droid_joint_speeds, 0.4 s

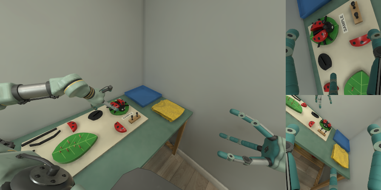R joints 33 53 -17 126 -81 57 -149, 426 -119 292, 23 97 -12, 96 -20 18, 142, tips 0 -82 147, 71 41 147, -71 41 147. L joints 31 103 -25 133 -127 72 -76, 419 458 235, 62 9 -78, -12 -97 -21, 142, tips 0 82 147, 71 -41 147, -71 -41 147. Torso joints 267. Base. Camera 103 42 584, 75 40 -53, 47 -88 0

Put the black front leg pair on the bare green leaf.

[0.00, 0.00, 0.00, 0.00, 0.00, 0.00, -0.01, 0.00, 0.000, 0.000, 0.000, 0.000, 0.000, 0.000, 0.000, 0.000, 0.000, 0.67, 0.36, -0.81, -0.06, -0.26, 0.26, 0.14, 0.00, 0.000, 0.000, 0.000, 0.000, 0.000, 0.000, 0.000, 0.000, 0.000, 0.002, 0.000, 0.000, 0.000]
